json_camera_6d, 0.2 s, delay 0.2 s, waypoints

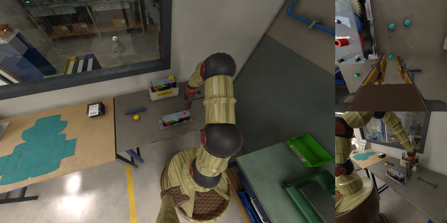R 178 -48 1029, 0 54 84, -27 -81 52, 30. Base. Camera 891, 0 -54 -84
{"arm": {"position": [0.178, -0.048, 1.029], "rotation": [-0.963, 0.226, -0.146, -0.269, -0.810, 0.521], "gripper": 0.030}, "base": [0.000, 0.000, 0.000]}

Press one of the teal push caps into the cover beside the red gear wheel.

{"arm": {"position": [0.177, -0.035, 1.048], "rotation": [-0.961, 0.229, -0.155, -0.276, -0.807, 0.522], "gripper": 0.030}, "base": [0.001, 0.000, 0.000]}
